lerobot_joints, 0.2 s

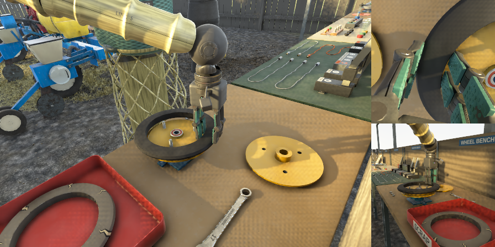R joints 93 27 67 92 -88 -68 -65, 782 -40 111, 1 0 -100, -78 -63 -1, 36. Torso joints 800. Base. Camera 1199 -282 462, -77 32 -55, 42 90 -7
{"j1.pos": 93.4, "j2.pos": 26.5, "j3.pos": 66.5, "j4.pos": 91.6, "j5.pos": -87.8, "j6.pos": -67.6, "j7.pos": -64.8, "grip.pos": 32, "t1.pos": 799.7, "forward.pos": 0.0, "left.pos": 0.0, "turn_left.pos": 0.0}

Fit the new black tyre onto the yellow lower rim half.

{"j1.pos": 93.2, "j2.pos": 26.1, "j3.pos": 66.3, "j4.pos": 90.8, "j5.pos": -86.9, "j6.pos": -68.2, "j7.pos": -65.3, "grip.pos": 0, "t1.pos": 799.8, "forward.pos": 0.1, "left.pos": 0.0, "turn_left.pos": 0.0}
